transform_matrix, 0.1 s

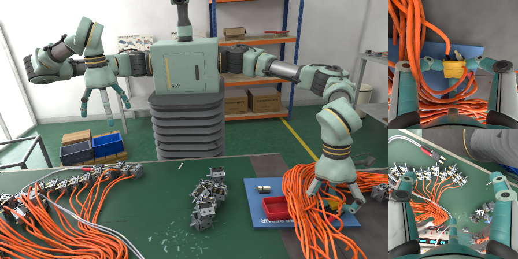R 400 -211 233, 0 0 -100, 0 100 0, 142, tips 0 -82 147, 71 41 147, -71 41 147. L 563 443 22, 9 8 -99, 75 64 12, 36, tips 0 30 133, 22 -14 133, -18 -10 131. Base. Camera 1094 165 510, -89 -13 -44, -11 99 -7
right matrix: -1.000 0.001 0.000 0.400 0.001 1.000 -0.002 -0.211 0.000 -0.002 -1.000 0.233; gripper: 0.142; thumb: 0.000 -0.082 0.147; index: 0.071 0.041 0.147; middle: -0.071 0.041 0.147
left matrix: -0.649 0.755 0.094 0.563 0.760 0.645 0.079 0.443 -0.001 0.122 -0.992 0.022; gripper: 0.036; thumb: 0.000 0.030 0.133; index: 0.022 -0.014 0.133; middle: -0.018 -0.010 0.131
base: 0.000 0.000 0.000

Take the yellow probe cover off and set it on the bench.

right matrix: -1.000 0.001 0.001 0.400 0.001 1.000 -0.002 -0.211 -0.001 -0.002 -1.000 0.233
left matrix: -0.649 0.755 0.094 0.563 0.761 0.644 0.079 0.442 -0.001 0.123 -0.992 0.016; gripper: 0.021; thumb: 0.000 0.023 0.130; index: 0.012 -0.007 0.127; middle: -0.011 -0.007 0.127
